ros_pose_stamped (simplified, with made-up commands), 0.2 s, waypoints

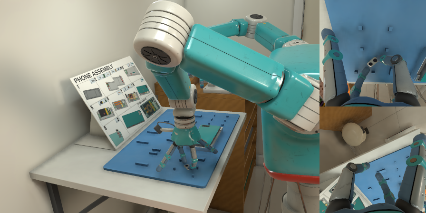R 431 -314 126, -1 0 -100, -32 95 0, 22, tips 0 -18 123, 96 0 108, 0 18 123, -96 0 109. L 341 181 23, -1 0 -100, 72 -70 0, 28, tips 0 22 122, 94 0 110, 0 -19 121, -97 0 108. Base. Camera 83 892 480, 40 -85 -33, -91 -39 -9
right_pose: {position: {x: 0.4313, y: -0.3140, z: 0.1261}, orientation: {x: 0.160, y: -0.987, z: 0.000, w: 0.003}}
right_gripper: {position: 0.0224}
right_thumb: {thumb_x: 0.0000, thumb_y: -0.0179, thumb_z: 0.1234}
right_index: {index_x: 0.0963, index_y: 0.0000, index_z: 0.1084}
right_middle: {middle_x: 0.0000, middle_y: 0.0179, middle_z: 0.1229}
right_ring: {ring_x: -0.0962, ring_y: 0.0000, ring_z: 0.1086}
left_pose: {position: {x: 0.3414, y: 0.1812, z: 0.0228}, orientation: {x: -0.921, y: -0.389, z: 0.003, w: 0.000}}
left_gripper: {position: 0.0275}
left_thumb: {thumb_x: 0.0000, thumb_y: 0.0218, thumb_z: 0.1223}
left_index: {index_x: 0.0943, index_y: 0.0000, index_z: 0.1103}
left_middle: {middle_x: 0.0000, middle_y: -0.0191, middle_z: 0.1212}
left_ring: {ring_x: -0.0968, ring_y: 0.0000, ring_z: 0.1080}
base: {forward: 0.0000, left: 0.0000, turn_left: 0.000}

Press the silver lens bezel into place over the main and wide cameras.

right_pose: {position: {x: 0.4309, y: -0.3139, z: 0.1263}, orientation: {x: 0.160, y: -0.987, z: 0.000, w: 0.003}}
right_thumb: {thumb_x: 0.0000, thumb_y: -0.0178, thumb_z: 0.1234}
right_index: {index_x: 0.0963, index_y: 0.0000, index_z: 0.1083}
right_middle: {middle_x: 0.0000, middle_y: 0.0173, middle_z: 0.1230}
right_ring: {ring_x: -0.0965, ring_y: 0.0000, ring_z: 0.1085}
left_pose: {position: {x: 0.3413, y: 0.1811, z: 0.0293}, orientation: {x: -0.921, y: -0.388, z: 0.003, w: 0.000}}
left_gripper: {position: 0.0312}
left_thumb: {thumb_x: 0.0000, thumb_y: 0.0220, thumb_z: 0.1229}
left_index: {index_x: 0.0965, index_y: 0.0000, index_z: 0.1086}
left_middle: {middle_x: 0.0000, middle_y: -0.0222, middle_z: 0.1228}
left_ring: {ring_x: -0.0967, ring_y: 0.0000, ring_z: 0.1085}
